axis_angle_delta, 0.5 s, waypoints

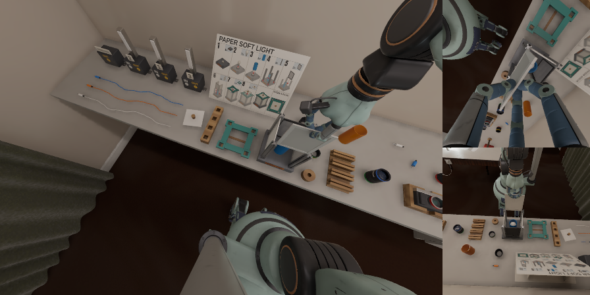R 294 64 344, -3 -1 -100, 100 0 -3, 1, tips 0 -9 147, 6 6 146, -5 6 146. Base. Camera 25 231 702, 34 13 -93, 37 -93 0

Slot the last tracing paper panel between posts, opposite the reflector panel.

position: 0.0 0.0 -1.0; gripper: 0.0; thumb: 0.0 1.2 -0.7; index: -1.1 -0.8 -0.8; middle: 1.2 -0.9 -0.9
base: 0.0 0.0 0.0
